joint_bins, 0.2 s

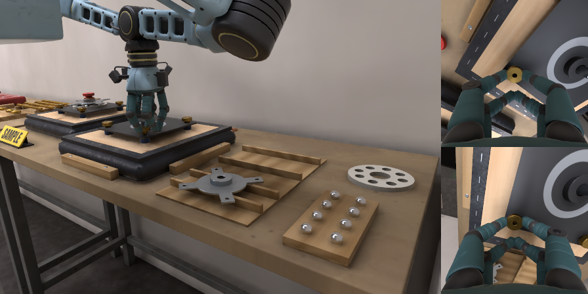R joints 48 46 -79 136 56 -96 68, 283 -114 88, 0 0 -100, 96 29 0, 18, tips 19 -17 131, 19 17 131, -19 6 128, -19 -5 128. L joints 88 27 -109 104 -97 71 -62, 412 61 88, 0 -1 -100, -77 -64 1, 17, tips 19 17 130, 19 -17 131, -19 -5 125, -19 5 126. Torso joints 741. Base. Camera -182 -669 255, 76 58 -30, 60 -80 -3

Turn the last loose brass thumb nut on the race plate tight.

114 127 136 132 118 121 201 5 128 130 127 128 126 125 128 126 126 128 130 126 131 126 123 123 130 124 40 6 128 126 128 128 130 127 128 130 129 128 127 128 129 128 128 128
